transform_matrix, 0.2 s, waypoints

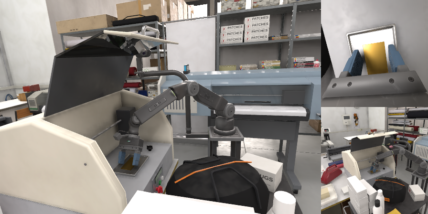R 441 -475 27, 54 -9 -84, -17 -98 0, 58. Camera 1161 -192 461, -95 -16 -25, -15 99 -6
matrix: 0.825 -0.173 0.538 0.441 -0.145 -0.985 -0.095 -0.475 0.547 0.000 -0.837 0.027; gripper: 0.058

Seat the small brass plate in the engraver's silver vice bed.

matrix: 0.828 -0.177 0.532 0.440 -0.148 -0.984 -0.097 -0.475 0.541 0.001 -0.841 0.034
